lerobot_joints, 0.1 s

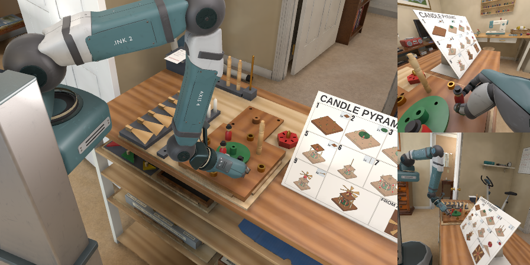R joints 54 71 124 -65 61, 358 -347 63, 68 -3 -73, -15 -98 -9, 8, tips 15 31 124, 16 63 125, 7 45 63. Torso joints 810. Base. Camera -418 -545 843, 72 30 -63, 38 -92 -1
{"j1.pos": 54.0, "j2.pos": 71.0, "j3.pos": 123.7, "j4.pos": -64.8, "j5.pos": 61.4, "grip.pos": 9, "thumb_x.pos": 14.9, "thumb_y.pos": 30.7, "thumb_z.pos": 123.9, "index_x.pos": 16.0, "index_y.pos": 62.7, "index_z.pos": 124.9, "middle_x.pos": 6.7, "middle_y.pos": 45.3, "middle_z.pos": 62.9, "t1.pos": 810.2, "forward.pos": 0.0, "left.pos": 0.0, "turn_left.pos": 0.0}

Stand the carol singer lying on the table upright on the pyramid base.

{"j1.pos": 54.1, "j2.pos": 71.8, "j3.pos": 123.0, "j4.pos": -64.2, "j5.pos": 61.8, "grip.pos": 0, "thumb_x.pos": 15.3, "thumb_y.pos": 39.1, "thumb_z.pos": 121.9, "index_x.pos": 17.2, "index_y.pos": 54.1, "index_z.pos": 122.3, "middle_x.pos": 6.7, "middle_y.pos": 45.4, "middle_z.pos": 63.0, "t1.pos": 810.2, "forward.pos": 0.0, "left.pos": 0.0, "turn_left.pos": 0.0}
